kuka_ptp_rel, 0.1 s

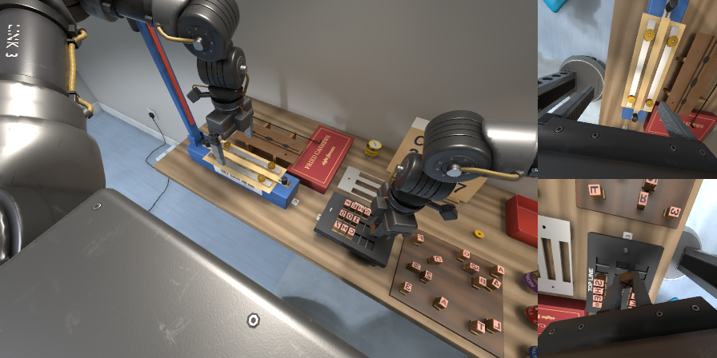R joints 99 10 -110 107 -70 3 73, 460 -74 106, 0 0 -100, -92 -39 0, 19. L joints 123 48 -122 126 -72 14 73, 431 331 209, 0 0 -100, 100 -2 0, 110. Torso joints 762. Base. Camera 114 38 622, 52 31 -80, 51 -86 0

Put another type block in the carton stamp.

R: PTP_REL {A1 0.24, A2 -0.98, A3 -0.08, A4 -1.32, A5 0.19, A6 0.85, A7 5.01}
R: GRIP(0.0)
L: PTP_REL {A1 0.22, A2 -0.07, A3 0.08, A4 0.00, A5 -0.11, A6 0.27, A7 0.06}
SET_torso({t1 -1.7})
